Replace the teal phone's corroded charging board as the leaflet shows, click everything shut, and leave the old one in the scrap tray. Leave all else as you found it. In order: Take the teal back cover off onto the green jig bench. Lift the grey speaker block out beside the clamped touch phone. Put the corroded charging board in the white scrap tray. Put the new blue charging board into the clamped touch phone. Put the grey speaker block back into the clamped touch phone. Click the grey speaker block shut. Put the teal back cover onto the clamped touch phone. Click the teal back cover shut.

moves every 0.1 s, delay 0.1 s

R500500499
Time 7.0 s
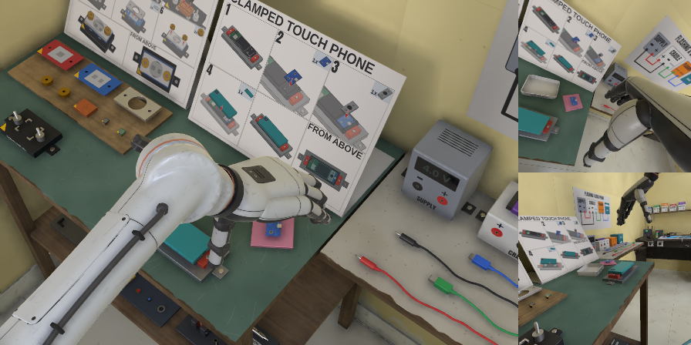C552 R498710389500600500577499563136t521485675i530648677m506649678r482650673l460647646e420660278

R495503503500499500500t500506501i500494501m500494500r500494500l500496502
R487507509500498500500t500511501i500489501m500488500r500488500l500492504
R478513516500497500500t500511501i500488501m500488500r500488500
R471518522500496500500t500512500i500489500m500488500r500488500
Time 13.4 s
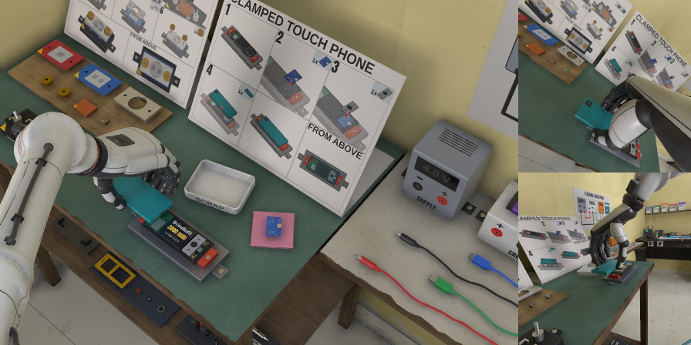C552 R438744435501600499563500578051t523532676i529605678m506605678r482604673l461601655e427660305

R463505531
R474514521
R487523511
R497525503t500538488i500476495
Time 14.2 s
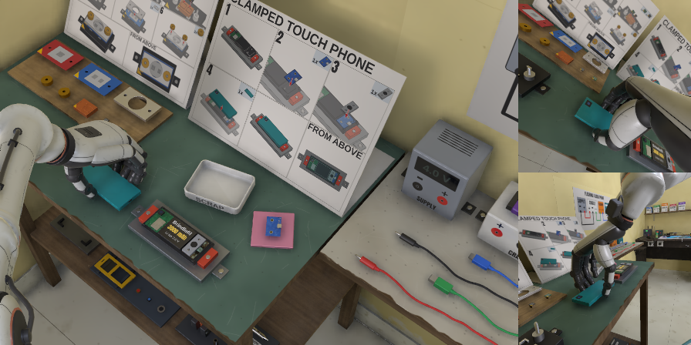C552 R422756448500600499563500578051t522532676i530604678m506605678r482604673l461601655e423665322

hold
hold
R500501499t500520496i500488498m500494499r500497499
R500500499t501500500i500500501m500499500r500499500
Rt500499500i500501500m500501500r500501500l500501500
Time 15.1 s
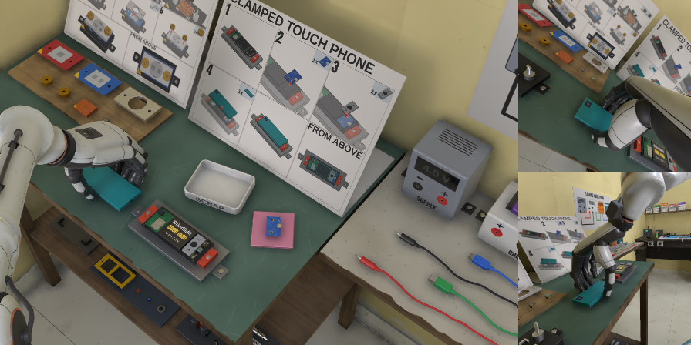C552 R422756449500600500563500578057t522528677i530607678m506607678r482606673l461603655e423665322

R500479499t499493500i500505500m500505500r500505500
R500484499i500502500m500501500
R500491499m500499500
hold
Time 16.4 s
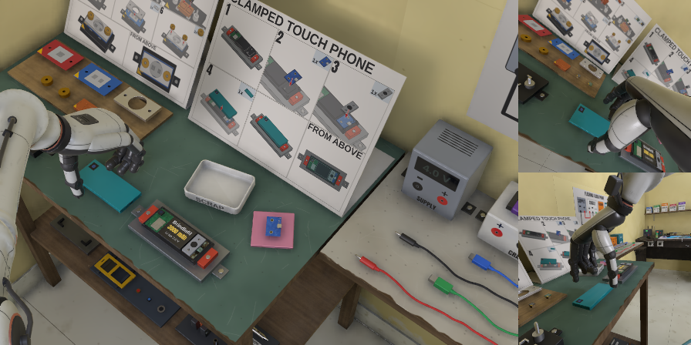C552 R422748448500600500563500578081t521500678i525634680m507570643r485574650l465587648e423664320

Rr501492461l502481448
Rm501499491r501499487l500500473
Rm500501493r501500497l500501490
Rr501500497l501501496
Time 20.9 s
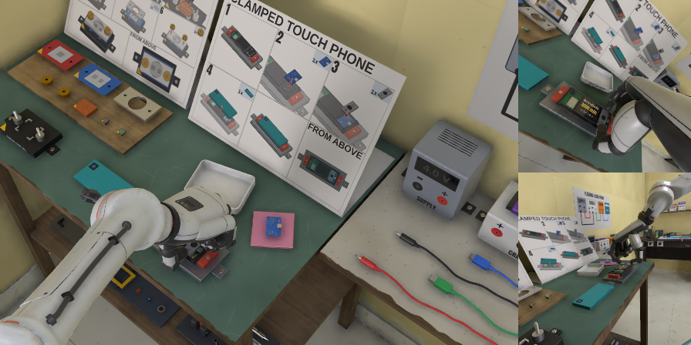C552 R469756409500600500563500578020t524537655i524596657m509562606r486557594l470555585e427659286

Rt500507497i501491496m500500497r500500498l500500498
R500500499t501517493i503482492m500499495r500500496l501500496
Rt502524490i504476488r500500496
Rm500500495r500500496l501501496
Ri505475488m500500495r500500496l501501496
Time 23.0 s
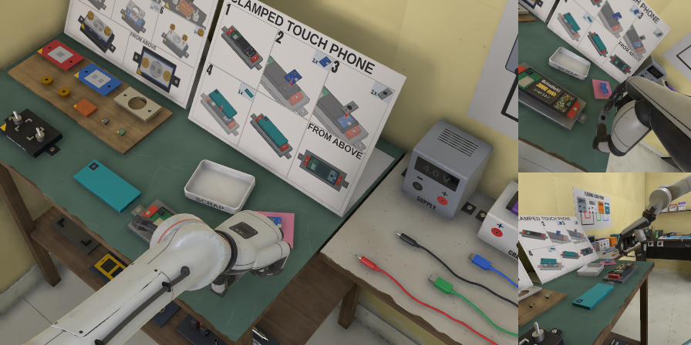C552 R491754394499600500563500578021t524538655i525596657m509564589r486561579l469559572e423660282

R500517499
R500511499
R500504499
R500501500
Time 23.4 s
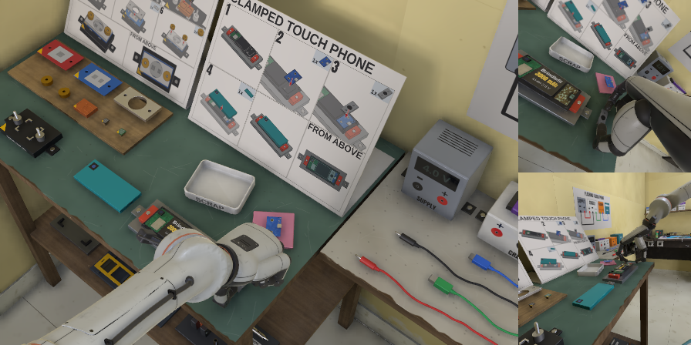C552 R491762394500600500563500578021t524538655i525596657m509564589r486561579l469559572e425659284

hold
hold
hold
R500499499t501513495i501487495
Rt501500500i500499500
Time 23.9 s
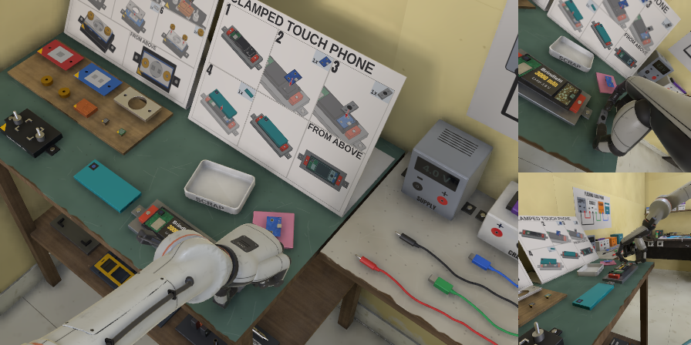C552 R491762394500600500563500578021t524538655i525596657m509564589r486561579l469559572e425659284

R500498499t500499500i500501500
R500497499t499498500i500502500
R500492499t499497500i500503500
R500486500t499497500i499503500m500498506r500497504l501498505
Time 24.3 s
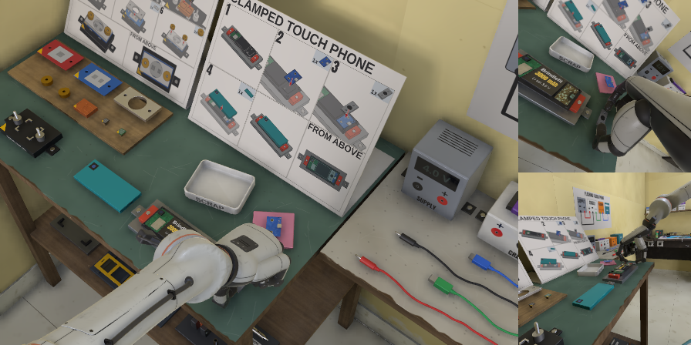C552 R491762394500600500563500578022t525537655i525596657m509564589r486561579l469559572e425659284

R497474502m500497510r500496505l500498505
R493467504i499501499m500497511r500498508l501498508
R480474513t500500499m500500509r500499505l501499506
R468487522t500500499m500501506l500500504
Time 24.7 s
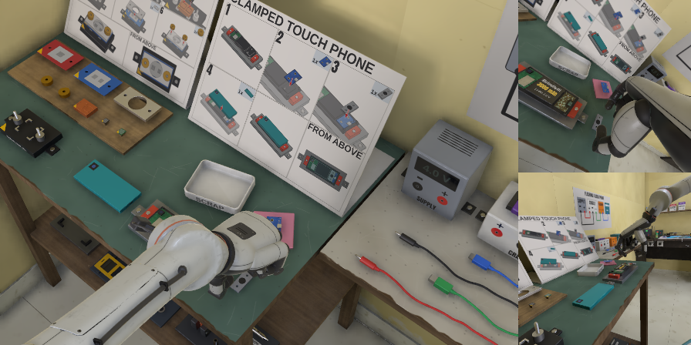C552 R490752395500600500563499578025t524534655i524599657m509561598r486558585l469557578e423660281

R460496527m500501504r500500503l500500502
R462500525r500500503l500500502
R471509519r500500503l501500502
R483517511r500500503l501500502
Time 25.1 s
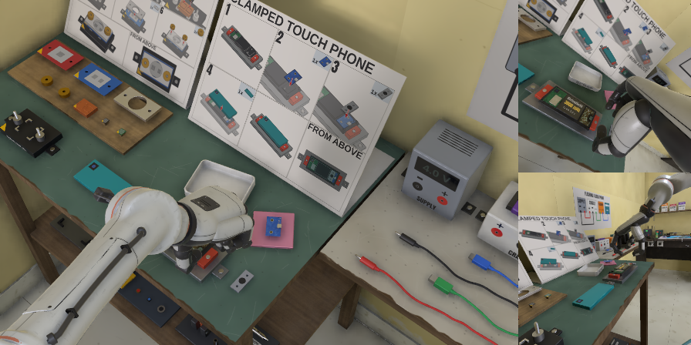C552 R474749406501600500563500578025t524534655i524599656m509562605r486557590l469556582e426660282

R492519504r500500503l501499501
R498513500
R500508499
R501505499
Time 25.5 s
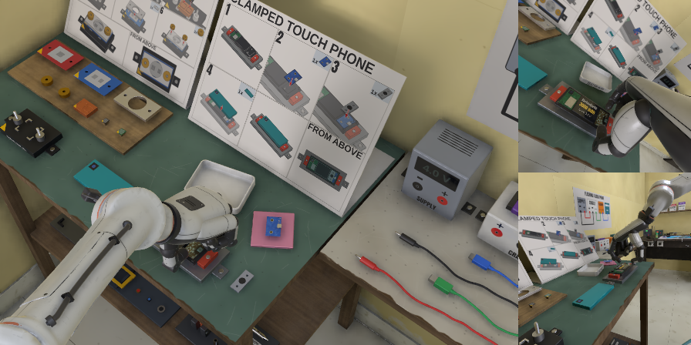C552 R470755409501600500563500578025t524534654i524599656m509562605r486557594l470555584e427659285

R501502499
hold
hold
Rt500506500i500495500
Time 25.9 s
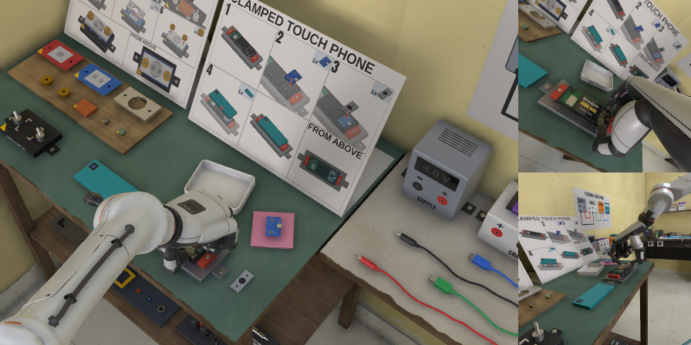C552 R470757409500600500563500578025t524534654i524599656m509562605r486557594l470555584e427659286

hold
Ri501495500
Rt500499500i500499500
Rt500501499i500497499m500500499r500500498l500500499
Rt501503498i501495498m500500495r500500496l501500496
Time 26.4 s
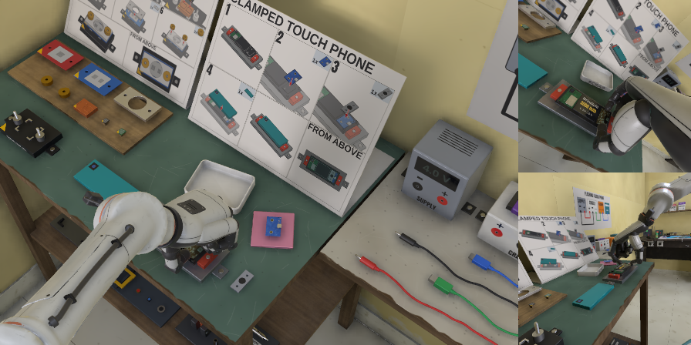C552 R470757409500600500563500578020t524537655i524596657m509562605r486557594l470555584e427659286

Rt501505498i501495498r500500496
Rm500500495r500500496l501501496
Rt500507498i501494498m500500496r500500496l501501496
Rm500500496r500500496
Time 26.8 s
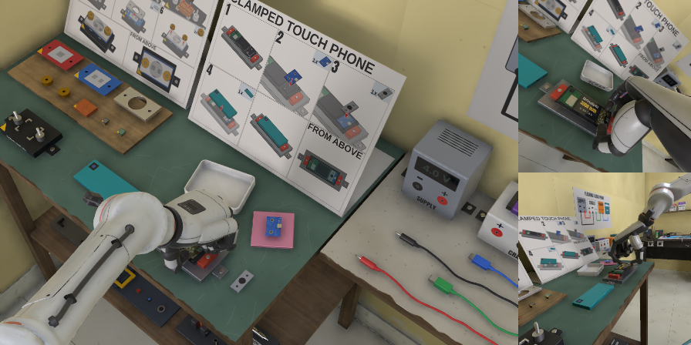C552 R470757409500600500563500578021t524537654i524596656m509562599r486557589l470556580e427659286

Rm500500496r500501496l500501497
Rm500500496r499501496l500501497
Rm500500496r499501496l500501497
R500497499m500500496r499501496l500501497
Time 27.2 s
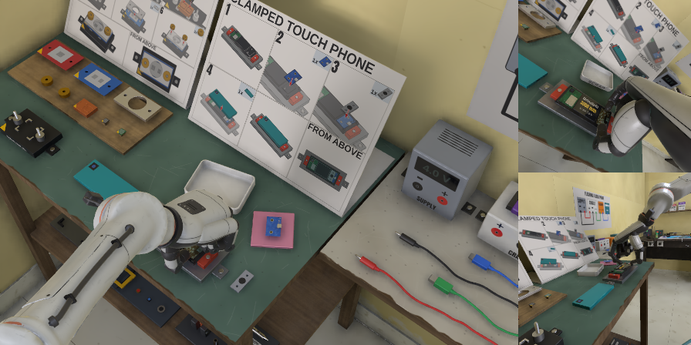C552 R470757409500600500563500578021t524537655i524596656m509562594r486558583l470557575e427659286

R500492499
R501484501500501500500t500506498m500502498r500502498l500501498
R502476504500502500500
R503479512500506500500
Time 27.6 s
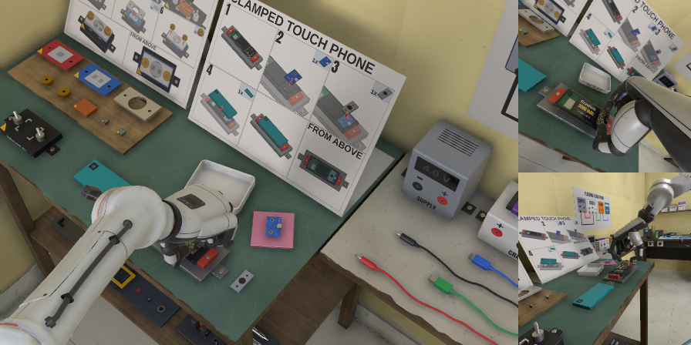C552 R470753409500600500563500577021t524537655i524596657m509563590r486559580l469559573e427659285

R506488523500512500500m500500499r499502499
R508498531499516500500
R509500533500517500500
R509500533500517499500
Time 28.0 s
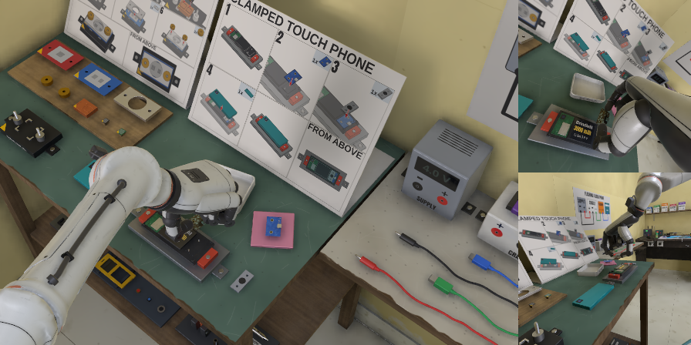C552 R472748418500600500575500566021t524537655i524596657m509564589r485561579l469559572e429659294

R509500532500517499500
R509500533500517499500
R509500533501517499500
R509500531501516499500
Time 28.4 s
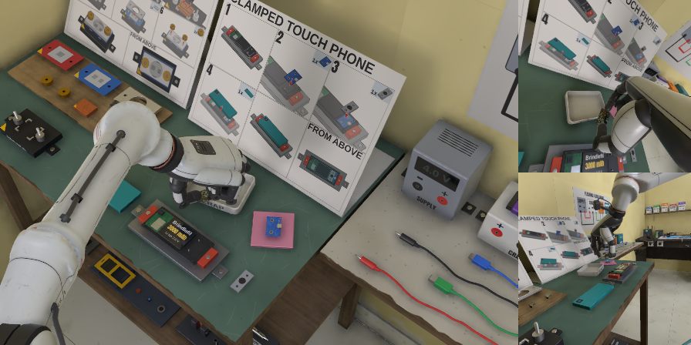C552 R476748434500600499591500542021t524537655i524596657m509564589r485561579l469559572e432662314

R508500529500515500500
R507503524500512500500
R504508515500507499500
R502510506501503499500
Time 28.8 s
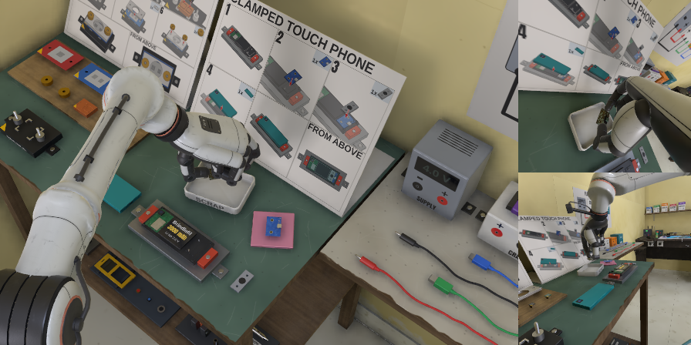C552 R480749446500600499598501522021t524537655i524596657m509564589r485561579l469559572e435670332

R500507501
R500503499
hold
R500499498
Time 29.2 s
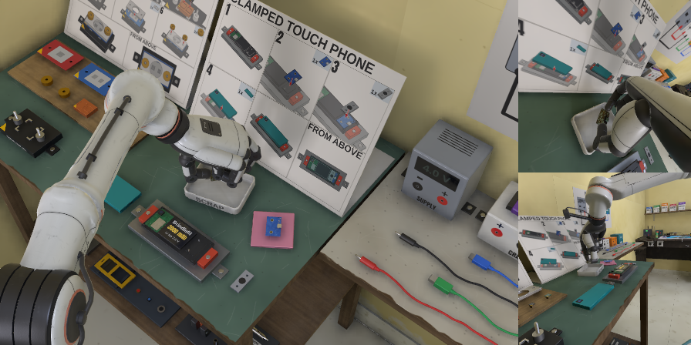C552 R480752447500600500598500521021t524537655i524596657m509564589r485561579l469559572e435671334

hold
hold
hold
R501507498
R502516497500501500500
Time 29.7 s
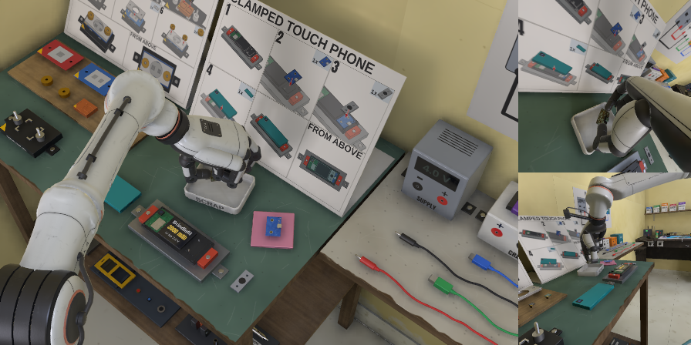C552 R480752447500600500598500521021t524537655i524596657m509564589r485561579l469559572e435671334

R501519498
R500514499
R500508499
R500504498
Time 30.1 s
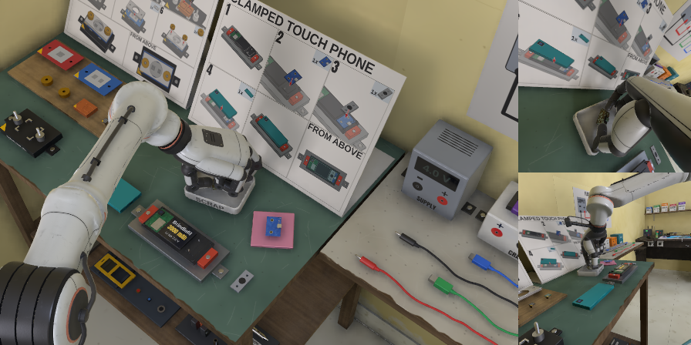C552 R480759447500600500598500520021t524537655i524596657m509564589r485561579l469559572e435672336

hold
R500499499
hold
R500499499
Rt501505499i501495498
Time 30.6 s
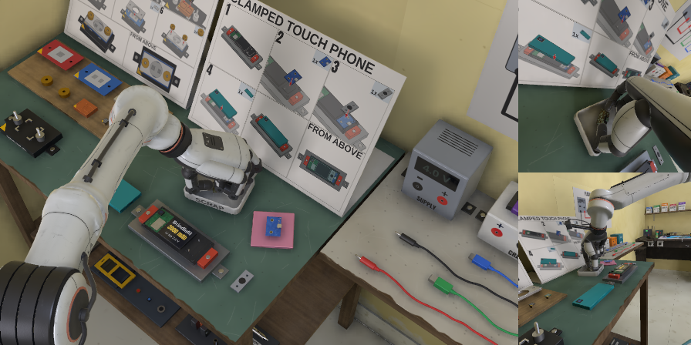C552 R480761447500600500598500520021t524537655i524596657m509564589r485561579l469559572e435672336

Rt500502500i500498500
R500498499t500499500i500501500
R500497499t500498500i500502500
R500496499t500497500i500503500
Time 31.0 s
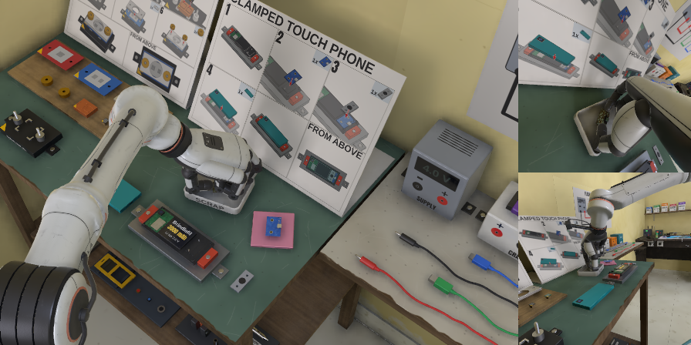C552 R480761447500600500598500520021t524537655i524596657m509564589r485561579l469559572e435672336

R500491499i499503500m500499505r500499502l500499502
R500484498500499500500m500498510r500497509l501497507
R502474497500497500500m500498512r500499507l501498505
R504469495500493500500m500500509r500499504l501498508
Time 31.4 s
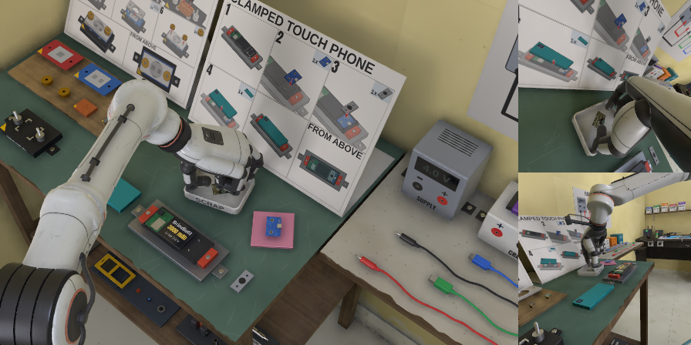C552 R480756447500600500598500521025t524534655i523599657m509562596r485558585l469557577e435671335

R508478491500488500500m500500506r501498505
R511490488500484500500t499500500l501499505
R512498487500483501500m499500502r500498504
R511498487501483501500r500500503l501500502
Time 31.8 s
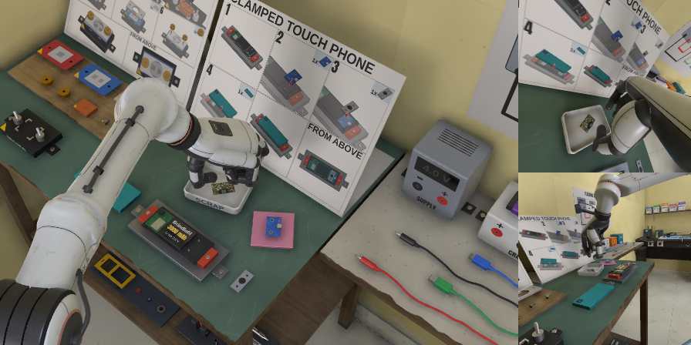C552 R484748444501600500593500537025t524534655i523599657m509562604r486557590l469555583e436667327

R511498487501482500500m500500501
R512498486501482500500
R512499487500482501500
R512500487500482501500
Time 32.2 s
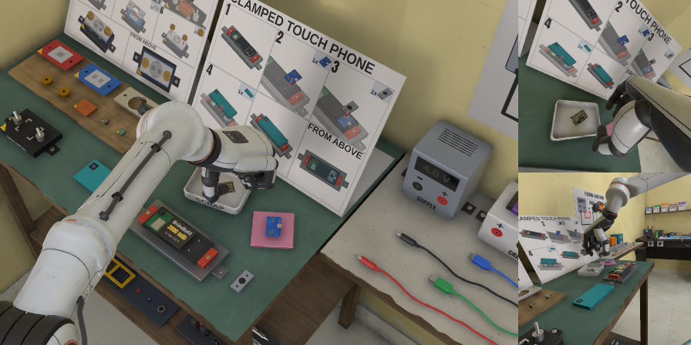C552 R488748439500600500580500560025t523534655i523599657m509562605r486557593l470555585e437664318

R511499487501483500500
R512499486501483500500
R512498487501483501500
R512499487501482501500
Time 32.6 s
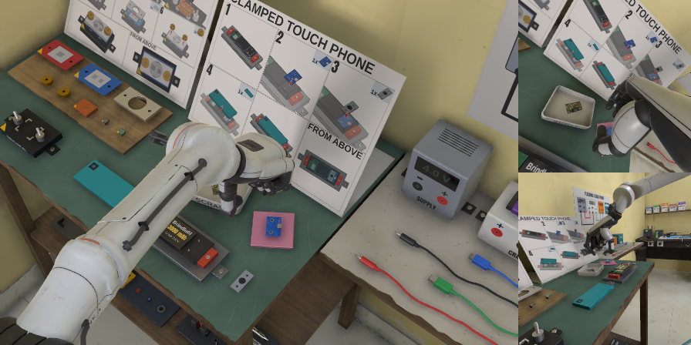C552 R494748433500600499558500581025t523534655i523599657m509562605r486557593l470555585e438662312

R512499487501482501500
R512499487501483501500
R512500487500483501500
R511500487500483501500
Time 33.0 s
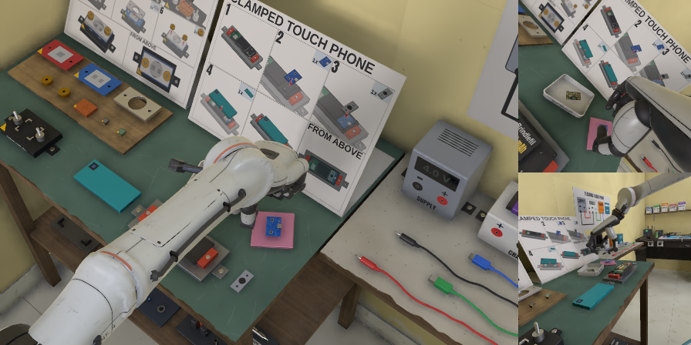C552 R499748429500600500537500593025t523534655i523599657m509562605r486557593l470555585e440662309

R511501487500482501500
R511503488501483501500
R507511492501489501500
R503517496500495501500
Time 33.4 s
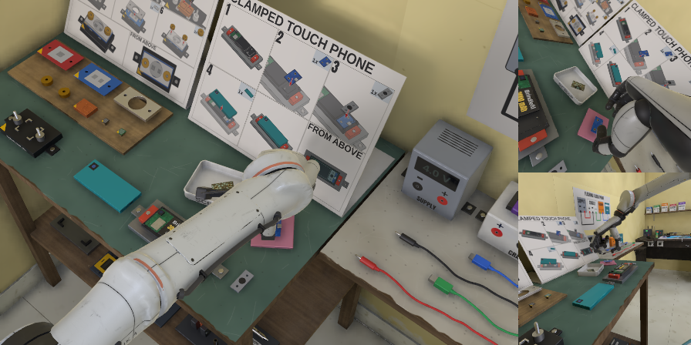C552 R504749424501600500512500599025t523534655i523599657m509562605r486557593l470555585e444663310

R500514498
R500507499
R500502499
hold
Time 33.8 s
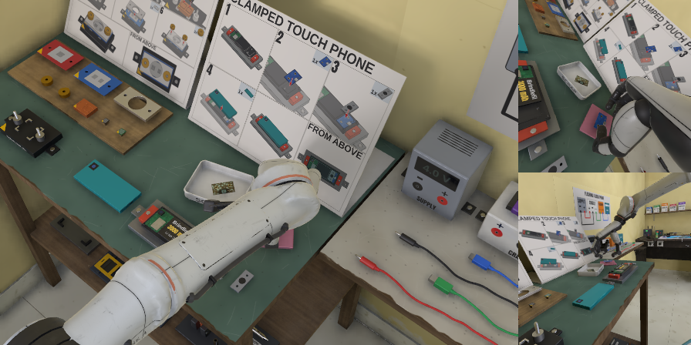C552 R505755423500600500507500600025t523534655i523599657m509562605r486557593l470555585e446664312

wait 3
R499505498500499500500
R500510497500497499500
R500511498
R500507499
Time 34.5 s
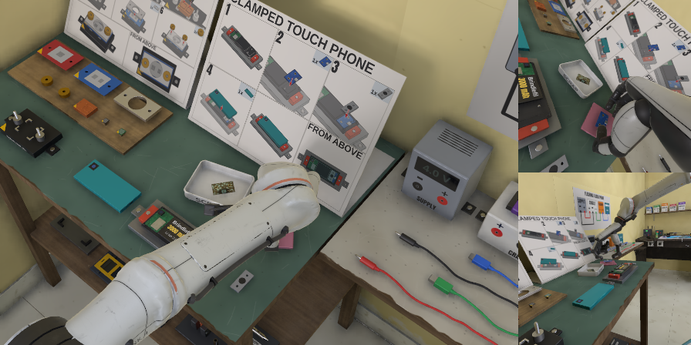C552 R505757423500600500505500600025t523534655i523599657m509562605r486557593l470555585e446664312

R500505499
hold
R500500499
hold
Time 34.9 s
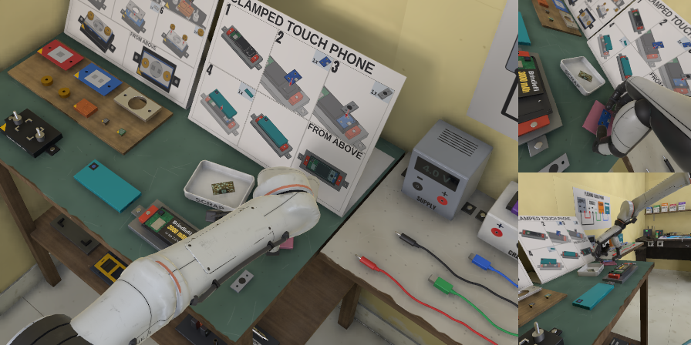C552 R505760423500600500505500600025t523534655i523599657m509562605r486557593l470555585e447664313

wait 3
R499499498
hold
R499499499
hold
hold
Rt501504500i501497500
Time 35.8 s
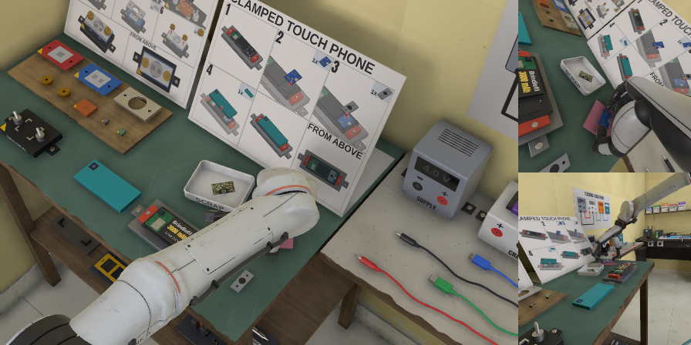C552 R504760423501600500505500600025t523534655i523599657m509562605r486557593l470555585e447664313

Rt501506500i501495500
Ri501495500
Ri500495500
Rt500499499i500498499m500500499
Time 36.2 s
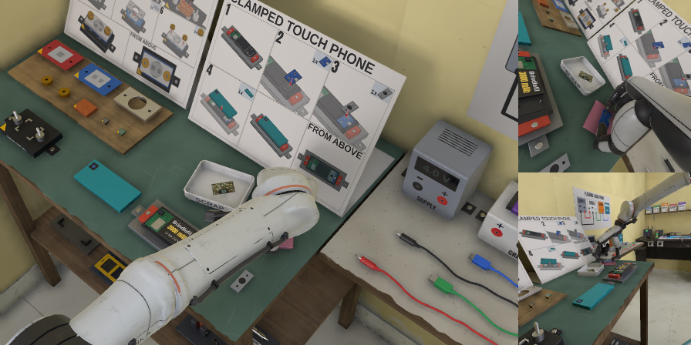C552 R504760423501600500505500600019t524538655i524596657m509562605r486557593l470555585e447664313

Rt500501498i500497498m500500496r499501497l500501497
Rm500499495r500500496l501500496
Rt500504499i500497499m500500495r500500496l501501496
Rm500500495r500500496l501501496
hold
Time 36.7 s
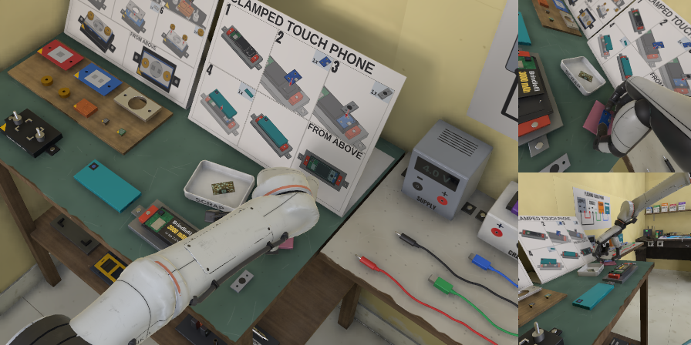C552 R504760423501600500505500600018t524538654i524594656m509561600r486557589l470556581e447664313

Rm500500496r500501496l500501497
R500498499m500500496r500501496l500501497
R500495499
R500489499m500501497r499501497l500501497
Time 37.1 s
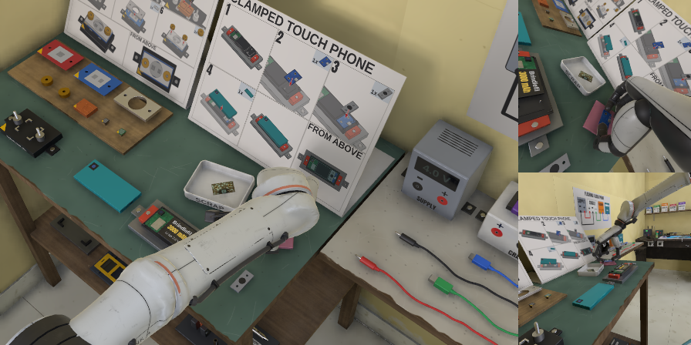C552 R504760423501600500505500600018t524538654i524594656m509561595r486558585l470557577e447664313

R500480499
R498473498500501500500
R487475495500507500500t501503499m500501499r500502499
R476482491500512500500
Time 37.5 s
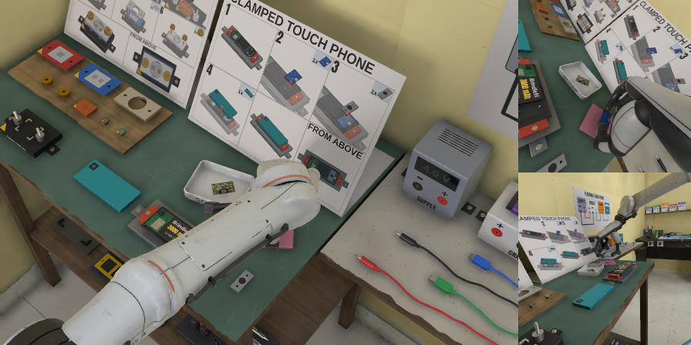C552 R504753422501600500506500600019t524538654i524594656m509562592r486558582l469558574e445663311

R468489489500515500500
R467495488500517500500
R467499488499517500500
R467500488499517500500
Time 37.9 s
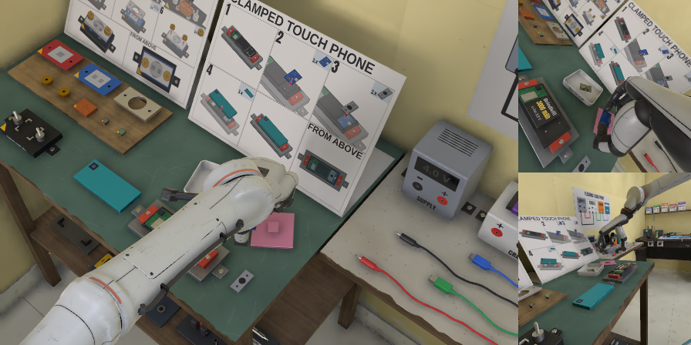C552 R492748418500600501527499596019t524538654i524594656m509563591r486560581l469558574e435660300

R467500488499517499500
R467499488499517499500
R467500488499517500500
R469502488499516500500
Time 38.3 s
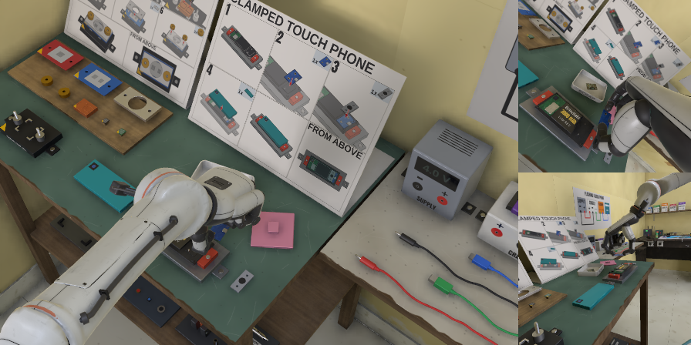C552 R478748413501600500551499586019t524538654i524594656m509563591r486560581l469558574e428659289

R478508492499511500500
R490514496499505500500
R497515498
R500510499499500501500
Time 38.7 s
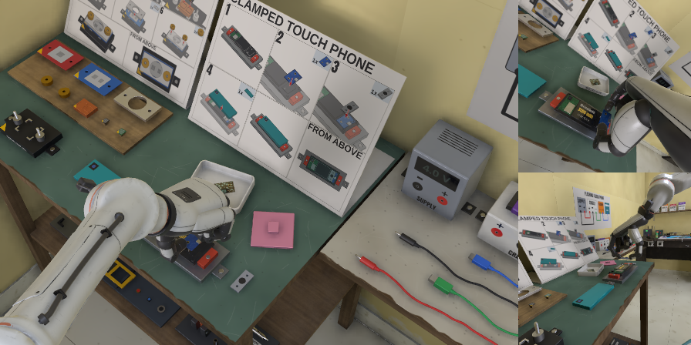C552 R469751410501600501565499576019t524538654i524594656m509563591r486560581l469558574e427659285

hold
hold
hold
hold
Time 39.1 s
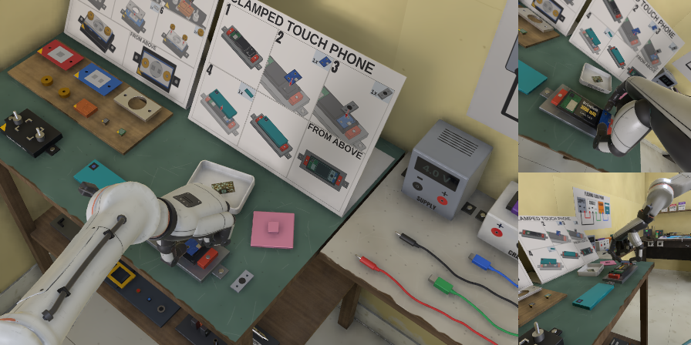C552 R469754410500600500565500576019t524538654i524594656m509563591r486560581l469558574e427659286

hold
hold
hold
R501500499
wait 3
R500501499500499500500
R501503500500498500500
R501504500
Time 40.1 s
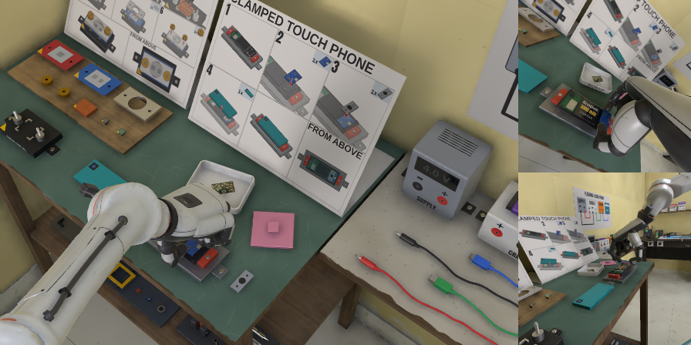C552 R469754410500600499564500577019t524538654i524594656m509563591r486560581l469558574e427659286

R500504499
R500503499
R500503499
hold
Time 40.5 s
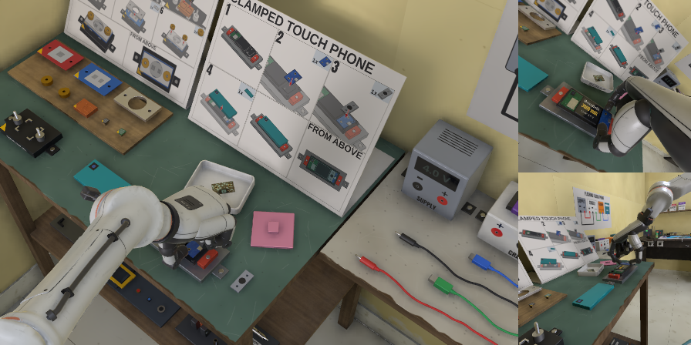C552 R469756410500600500564500577019t524538654i524594656m509563591r486560581l469558574e428659287

R500502499
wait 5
R500499499t500502500i500498500
R500498499t500499500i500499500
Ri500501500
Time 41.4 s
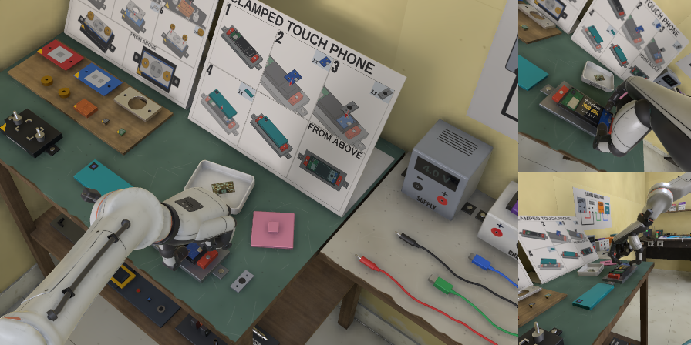C552 R469757410500600500564500577019t524538654i524594656m509563591r486560581l469558574e428659287

R501497499t500498500i500502500
R501491499t500497500i500503500
R502485498t500496500i500504500m500500502r500499501l500500501
R511481492m500499507r500498506l500498505
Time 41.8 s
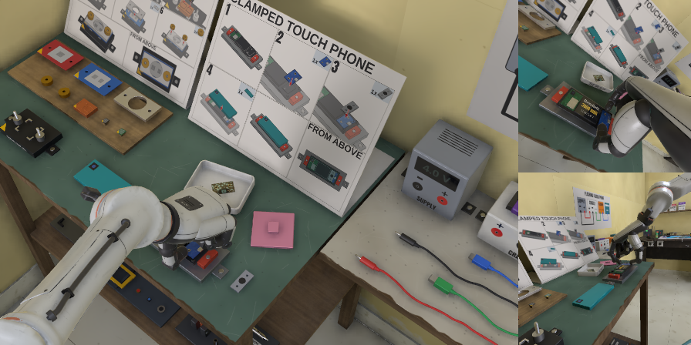C552 R469755410500600499564500577022t524536654i524596656m509563591r486560581l469558574e427659286

R523481484500499500500t500499500m500500509r500499506l500499505
R533487476i499501500m500500508r500499504l500500505
R539496472500499500500m500499507r500500503l500500504
R537506473500499500500r500500503
